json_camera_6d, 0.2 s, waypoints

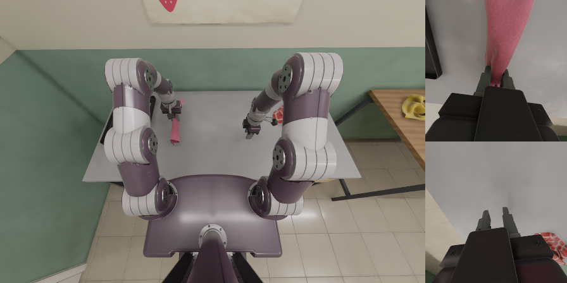R 191 -40 757, 0 46 89, 0 -89 46, 30. L -211 -131 811, 0 46 89, 100 0 1, 25. Base. Head 0 62. Camera 1565, 0 -47 -88
{"right": {"position": [0.191, -0.040, 0.757], "rotation": [-1.000, 0.002, -0.005, -0.004, -0.887, 0.463], "gripper": 0.030}, "left": {"position": [-0.211, -0.131, 0.811], "rotation": [-0.007, -0.887, 0.461, 1.000, -0.005, 0.006], "gripper": 0.025}, "base": [0.000, 0.000, 0.000], "head": [0.001, 1.083]}

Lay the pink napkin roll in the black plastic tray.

{"right": {"position": [0.191, -0.040, 0.757], "rotation": [-1.000, 0.002, -0.006, -0.005, -0.883, 0.469], "gripper": 0.030}, "left": {"position": [-0.211, -0.131, 0.810], "rotation": [-0.007, -0.887, 0.461, 1.000, -0.005, 0.006], "gripper": 0.021}, "base": [0.001, 0.007, 0.000], "head": [0.001, 1.083]}
